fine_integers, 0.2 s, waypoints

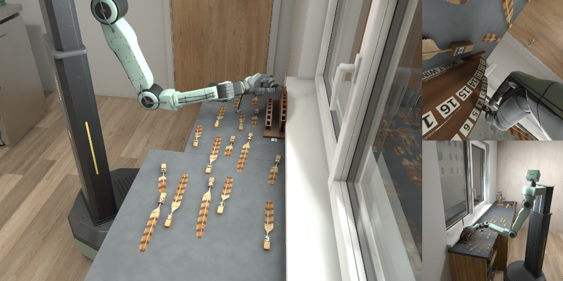R 690 -355 893, 80 -60 0, 60 79 -10, 4, tips 18 39 148, 21 72 151, 8 54 76, -14 51 67. Base. Camera -317 -1499 1643, 41 71 -57, 87 -49 1
69022,-35493,89273,4315,15386,-5862,445,1830,3937,14792,2121,7211,15079,826,5372,7581,-1419,5132,6710,0,0,0

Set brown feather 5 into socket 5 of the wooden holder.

67935,-33014,89279,4611,15681,-5364,1367,1880,3189,14791,2022,8007,14978,826,5272,8131,-1419,4982,7260,4,0,3
